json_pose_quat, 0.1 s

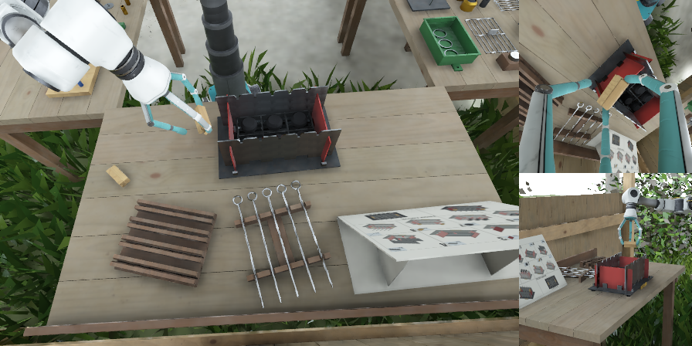R 580 -210 189, 0 33 -95, -3 95 33, 73, tips 0 -38 199, 44 23 200, -35 20 199. Base. Camera 1012 -189 697, -43 13 -89, 36 93 -4
{"arm": {"position": [0.580, -0.210, 0.189], "rotation": [0.002, -0.013, 0.986, 0.165], "gripper": 0.073, "thumb": [0.000, -0.038, 0.199], "index": [0.044, 0.023, 0.200], "middle": [-0.035, 0.020, 0.199]}, "base": [0.000, 0.000, 0.000]}

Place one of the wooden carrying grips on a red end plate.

{"arm": {"position": [0.568, -0.179, 0.174], "rotation": [0.023, 0.051, 0.943, 0.329], "gripper": 0.058, "thumb": [0.000, -0.039, 0.199], "index": [0.038, 0.022, 0.200], "middle": [-0.027, 0.019, 0.198]}}
